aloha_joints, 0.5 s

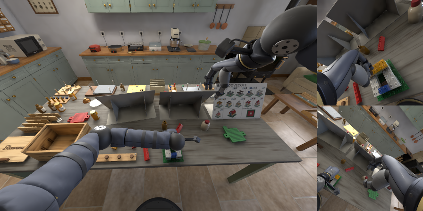R joints 119 60 -86 123 87 -85 57, 461 -203 482, 0 0 -100, 99 14 0, 43, tips 15 18 124, 24 76 125, 6 75 125, -10 41 66, -21 39 59. L joints 60 5 -95 95 22 -90 97, 463 -86 97, 0 0 -100, -100 -5 0, 0, tips 21 -44 80, 17 -51 125, 6 -43 74, -10 -40 66, -22 -39 60. Torso joints 794. Base. Head 0 43. Camera 134 -1 710, 73 0 -68, 0 -100 0
[1.044, 0.085, -1.661, 1.658, 0.392, -1.565, 1.696, 0.00, 0.021, -0.044, 0.080, 0.017, -0.051, 0.125, 0.006, -0.043, 0.074, -0.010, -0.040, 0.066, -0.022, -0.039, 0.060, 2.080, 1.040, -1.507, 2.142, 1.525, -1.490, 0.987, 0.44, 0.015, 0.018, 0.124, 0.024, 0.076, 0.125, 0.006, 0.075, 0.125, -0.010, 0.041, 0.066, -0.021, 0.039, 0.059, 0.794, 0.000, 0.000, 0.000, 0.000, 0.751]

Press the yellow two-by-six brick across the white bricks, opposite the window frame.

[1.029, 0.123, -1.670, 1.686, 0.373, -1.554, 1.701, 0.00, 0.022, -0.044, 0.081, 0.017, -0.047, 0.124, 0.006, -0.043, 0.074, -0.010, -0.040, 0.066, -0.022, -0.039, 0.060, 2.079, 1.042, -1.507, 2.142, 1.525, -1.489, 0.986, 0.45, 0.015, 0.018, 0.124, 0.024, 0.076, 0.125, 0.006, 0.075, 0.125, -0.010, 0.041, 0.066, -0.021, 0.039, 0.060, 0.794, 0.000, 0.000, 0.000, 0.002, 0.751]
